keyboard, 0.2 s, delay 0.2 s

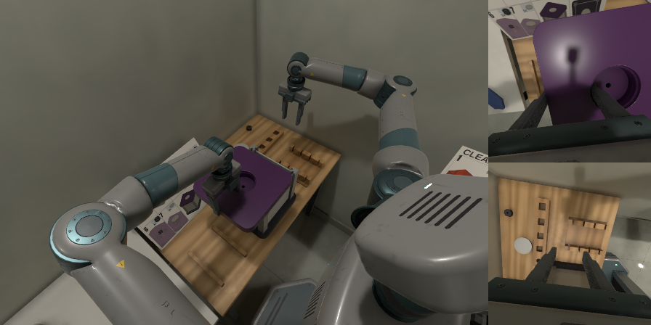R 177 721 810, 1 100 0, 77 -1 -64, 60. L -98 732 403, -1 100 -2, 63 3 78, 94. Base. Camera 1018, -4 79 62, 100 5 0

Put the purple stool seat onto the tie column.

L> d13 f7 w18 x10
